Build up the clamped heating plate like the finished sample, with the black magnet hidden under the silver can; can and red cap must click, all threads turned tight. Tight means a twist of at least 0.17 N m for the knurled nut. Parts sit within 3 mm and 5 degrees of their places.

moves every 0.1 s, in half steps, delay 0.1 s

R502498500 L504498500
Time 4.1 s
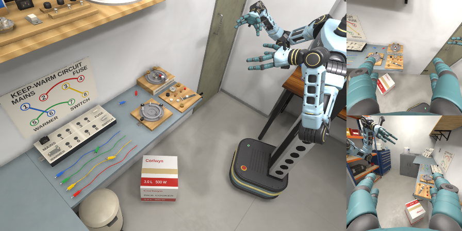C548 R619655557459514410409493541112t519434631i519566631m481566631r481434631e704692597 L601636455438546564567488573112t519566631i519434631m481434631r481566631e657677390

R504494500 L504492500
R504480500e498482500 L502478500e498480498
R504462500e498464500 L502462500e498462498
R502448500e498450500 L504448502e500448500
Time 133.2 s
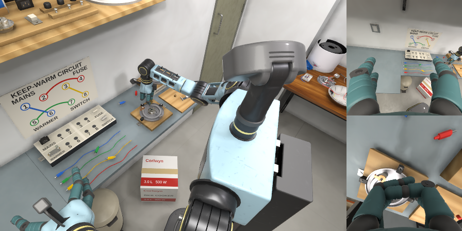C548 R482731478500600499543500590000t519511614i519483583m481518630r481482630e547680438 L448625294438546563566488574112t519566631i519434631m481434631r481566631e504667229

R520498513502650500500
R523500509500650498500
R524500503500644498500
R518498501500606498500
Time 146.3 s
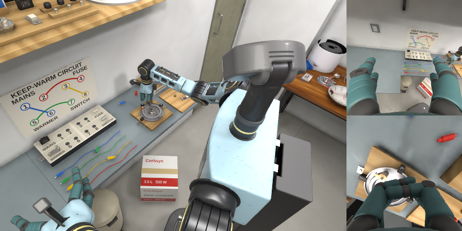C548 R481731476500600499519501598000t519512614i519483584m481517630r481483630e548679440 L448625294438546563566488574112t519566631i519434631m481434631r481566631e504667229

hold
hold
R502496498
R502496500500506500500
R504496501500516500500
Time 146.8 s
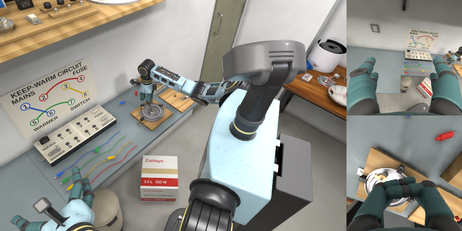C548 R481731476500600499521501598000t519512614i519483584m481517630r481483630e548679439 L448625294438546563566488574112t519566631i519434631m481434631r481566631e504667229

R504496503500526500500
R504496503500532500500
R504496503500528500500
hold
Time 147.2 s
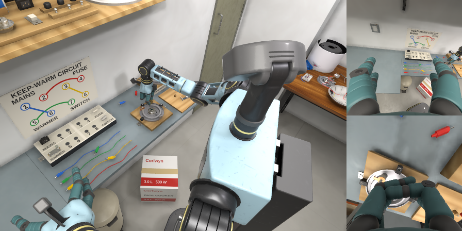C548 R481731477500600499533501594000t519512614i519483584m481517630r481483630e548679439 L448625294438546563566488574112t519566631i519434631m481434631r481566631e504667229

hold
hold
hold
R504496501500512500500
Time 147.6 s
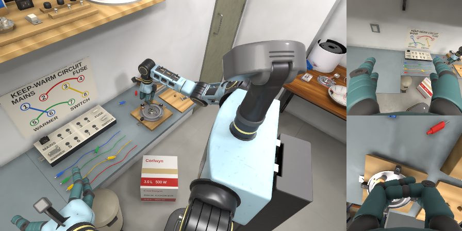C548 R481731477500600499538501592000t519512614i519483584m481517630r481483630e548679439 L448625294438546563566488574112t519566631i519434631m481434631r481566631e504667229

R504496503500522500500
R506496503500530500500
R506496503500532500500
R504496501500524500500
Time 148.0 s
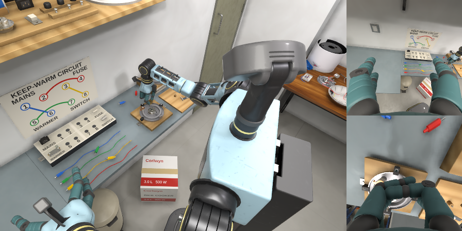C548 R482731478500600499548501588000t519512614i519483584m481517630r481483630e548680438 L448625294438546563566488574112t519566631i519434631m481434631r481566631e504667229

R504496501
hold
hold
hold
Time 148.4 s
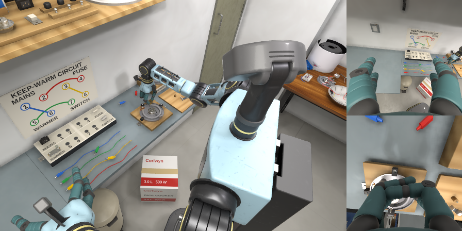C548 R482731478499600499555501583000t519512614i519483584m481517630r481483630e547680438 L448625294438546563566488574112t519566631i519434631m481434631r481566631e504667229

R504496501500512500500
R504496501500522500500
R506496503500530500500
R506496503500532500500
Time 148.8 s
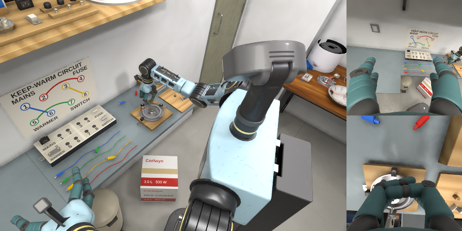C548 R482731479499600500562501578000t519512614i519483584m481517630r481483630e547680438 L448625294438546563566488574112t519566631i519434631m481434631r481566631e504667229

R506496501500524498500
hold
hold
R502496498500502500500
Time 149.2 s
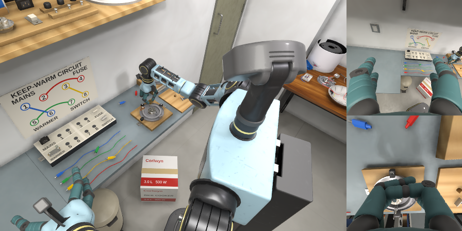C548 R482731479500600500570500572000t519512614i519483584m481517630r481483630e547680437 L448625294438546563566488574112t519566631i519434631m481434631r481566631e504667229

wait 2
Rm500512500r500488500
Rm500511499r500489499
Rr500490498
Rm500509500r500492500
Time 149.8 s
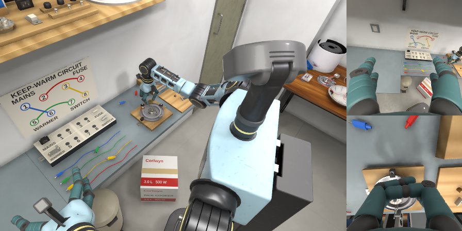C548 R482730479500600500570500571000t519512614i519483584m481526630r481474629e547680437 L448625293438546563566488574112t519566631i519434631m481434631r481566631e504667229

Rm500502501r500498501
R502500500m500499501r500501502
Rm500497501
Rr500503501
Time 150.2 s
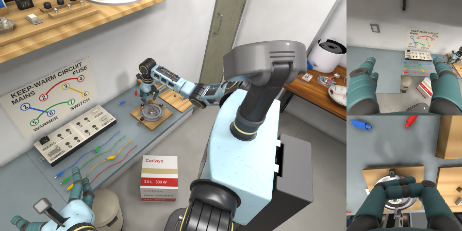C548 R482730479500600500570500571000t519512614i519483584m481527630r481473631e547680437 L448625294438546563566488574112t519566631i519434631m481434631r481566631e504667229

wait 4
R502500500
hold
hold
hold
R497500493500458500500
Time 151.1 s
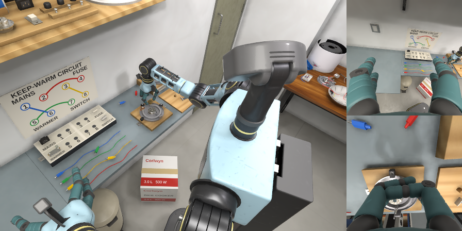C548 R482731479500600500570500571000t519512614i519483584m481526631r481475631e547680437 L448625293438546563566488574112t519566631i519434631m481434631r481566631e504667229

R494500489500416500500
R492500483500384500500
R495498481500372500500
R499498480500368502500e519488523
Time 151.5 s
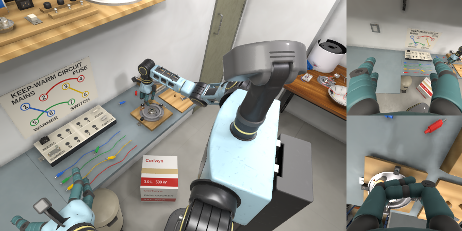C548 R481731477500600500525500597000t519512614i519483584m481526631r481475631e548679439 L448625294438546563566488574112t519566631i519434631m481434631r481566631e504667229

R503498480498372500500
R504500484498406500500
R505500491498446500500
hold
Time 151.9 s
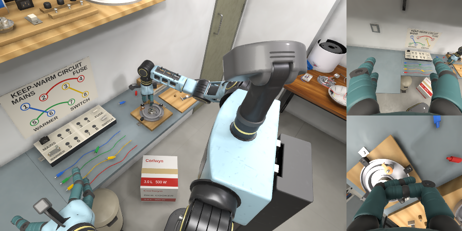C548 R481731474501600500469500595000t519512614i519483584m481526631r481475631e550678442 L448625294438546563566488574112t519566631i519434631m481434631r481566631e504667229

hold
hold
hold
Rm500490502r500510502
Rm500481494r500520494
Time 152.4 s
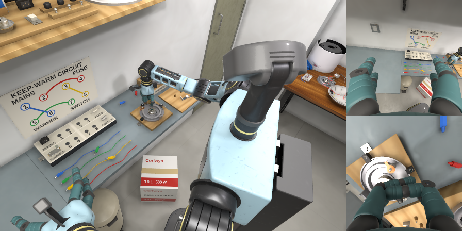C548 R481731474500600500466500594000t519512614i519483584m481525631r481476631e551678442 L448625293438546563566488574112t519566631i519434631m481434631r481566631e504667229

Rm500481494r500520494
Rm500481493r500519493
Rm500481492r500519492
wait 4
R502496502500522500500
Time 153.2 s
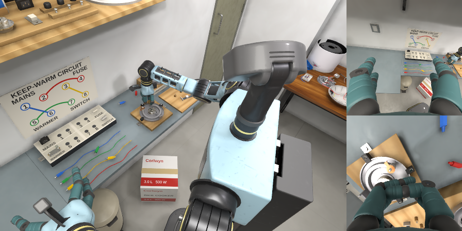C548 R481731474500600500466501594000t519512614i519483584m481518630r481482631e551678442 L448625294438546563566488574112t519566631i519434631m481434631r481566631e504667229

R499496506500546500500
R501496510500566500500
R501496510500572500500
R503496510500574500500
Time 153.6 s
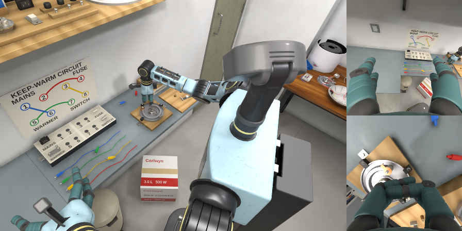C548 R481731475500600499489501599000t519512614i519483584m481517630r481483631e549678441 L448625294438546563566488574112t519566631i519434631m481434631r481566631e504667229

R503496510502576500500
R505496511502576500500
R506496511502576500500
R507496509500576500500
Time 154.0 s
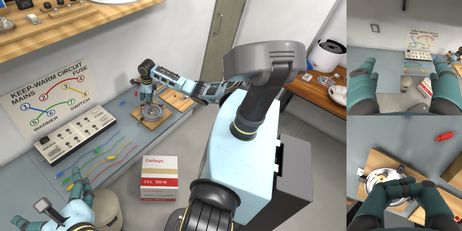C548 R481731477500600499531501595000t519512614i519483584m481517630r481483631e548679439 L448625294438546563566488574112t519566631i519434631m481434631r481566631e504667229

R509496509500576500500
R509498507500576498500
R511498508500574498500
R509496505500562498500
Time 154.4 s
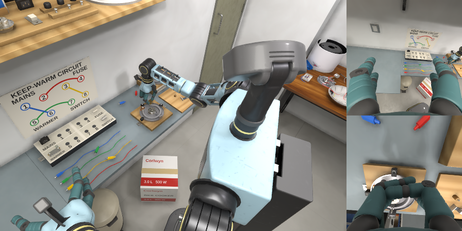C548 R482731479500600499567501575000t519512614i519483584m481517630r481483631e547680437 L448625294438546563566488574112t519566631i519434631m481434631r481566631e504667229

R508496503500546500500
R506496501500534500500
R506496501502528500500
R502498498500498500500
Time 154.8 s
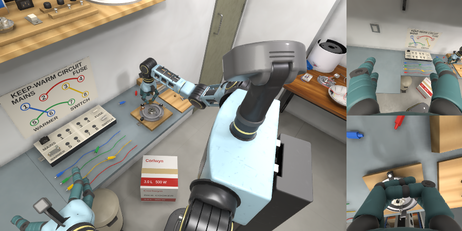C548 R483731480500600499583501555000t519512614i519483584m481517630r481483631e546681436 L448625294438546563566488574112t519566631i519434631m481434631r481566631e504667229

hold
hold
hold
hold
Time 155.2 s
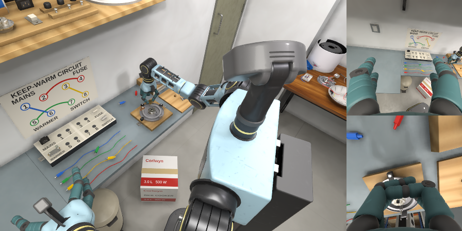C548 R483731479500600499582501558000t519512614i519483584m481517630r481483631e546681436 L448625294438546563566488574112t519566631i519434631m481434631r481566631e504667229

R504498501500516500500
R506498501500532500500
R510498503500544500500
R510498501500548500500
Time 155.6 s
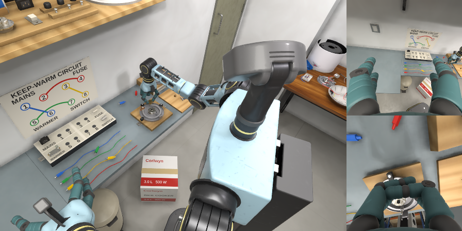C548 R483731480500600499587501550000t519512614i519483584m481517630r481483631e546681436 L448625294438546563566488574112t519566631i519434631m481434631r481566631e504667229

R508498501500536500500
R506498501500522500500
hold
hold
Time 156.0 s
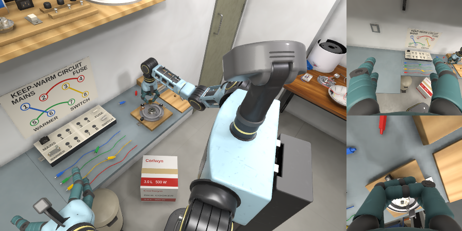C548 R484731480499600499594501534000t519512614i519483584m481517630r481482631e546682435 L448625294438546563566488574112t519566631i519434631m481434631r481566631e504667229

hold
hold
R505498497500512500500
R507498497500522500500
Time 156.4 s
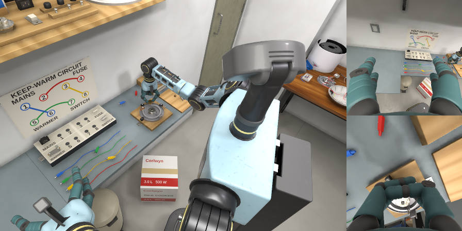C548 R484731481499600499595501532000t519512614i519483584m481517630r481482631e546682435 L448625294438546563566488574112t519566631i519434631m481434631r481566631e504667229

R508498497500530500500
R509498495500530500500
R507498495500524500500
hold
